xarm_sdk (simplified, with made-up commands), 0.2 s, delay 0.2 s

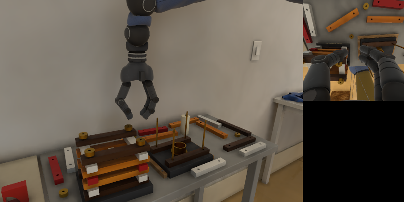R 753 -108 189, 0 0 -100, -40 -91 0, 32, tips 0 -27 176, 15 27 178, -15 27 178. Base. Camera 261 379 456, 63 -72 -31, -75 -66 2
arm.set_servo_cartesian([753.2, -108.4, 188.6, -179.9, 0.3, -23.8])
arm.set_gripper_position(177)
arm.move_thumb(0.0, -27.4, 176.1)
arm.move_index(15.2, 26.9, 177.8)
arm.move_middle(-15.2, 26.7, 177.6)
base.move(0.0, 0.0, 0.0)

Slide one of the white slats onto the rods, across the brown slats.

arm.set_servo_cartesian([815.7, -44.7, 137.1, -179.5, -0.1, -23.8])
arm.set_gripper_position(181)
arm.move_thumb(0.0, -27.9, 176.5)
arm.move_index(15.2, 27.5, 178.1)
arm.move_middle(-15.2, 27.2, 177.9)
base.move(0.0, 0.1, 0.0)
